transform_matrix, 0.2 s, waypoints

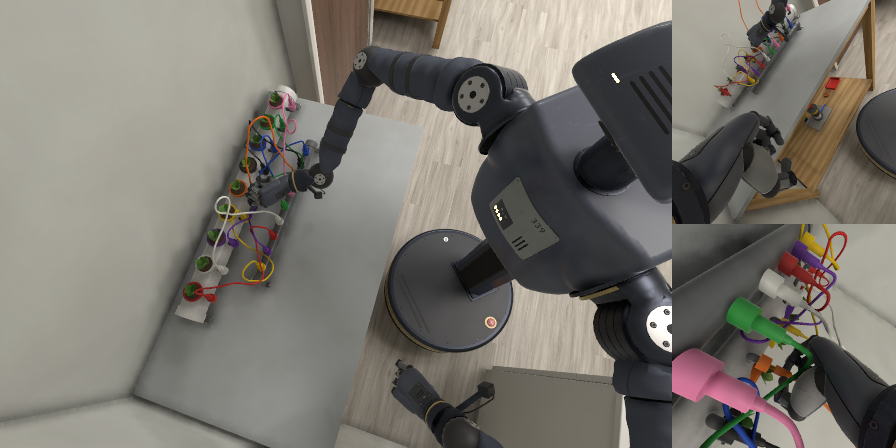R 585 -451 130, 63 -76 -17, 77 64 0, 0, tips 18 36 105, 18 58 108, 6 45 62, -10 43 56, -22 42 51. L 379 200 138, 0 0 -100, -34 94 0, 11, tips 17 -28 107, 18 -65 108, 6 -43 74, -10 -40 66, -21 -39 60. Base. Camera 474 94 1106, -8 -32 -94, -92 38 -5
right matrix: -0.107 0.766 0.634 0.585 0.131 0.643 -0.755 -0.451 -0.986 0.002 -0.169 0.130; gripper: 0.000; thumb: 0.018 0.036 0.105; index: 0.018 0.058 0.108; middle: 0.006 0.045 0.062; ring: -0.010 0.043 0.056; little: -0.022 0.042 0.051
left matrix: -0.939 -0.344 0.003 0.379 -0.344 0.939 -0.004 0.200 -0.002 -0.005 -1.000 0.138; gripper: 0.011; thumb: 0.017 -0.028 0.107; index: 0.018 -0.065 0.108; middle: 0.006 -0.043 0.074; ring: -0.010 -0.040 0.066; little: -0.021 -0.039 0.060
base: 0.000 0.000 0.000

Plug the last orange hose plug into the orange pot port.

right matrix: -0.112 0.765 0.634 0.583 0.130 0.643 -0.754 -0.452 -0.985 -0.002 -0.172 0.126; gripper: 0.001; thumb: 0.020 0.054 0.095; index: 0.022 0.039 0.096; ring: -0.010 0.042 0.057; little: -0.021 0.041 0.052
left matrix: -0.939 -0.344 0.004 0.379 -0.344 0.939 -0.003 0.201 -0.002 -0.004 -1.000 0.138; middle: 0.006 -0.044 0.073; little: -0.021 -0.039 0.059
base: 0.000 0.000 0.001
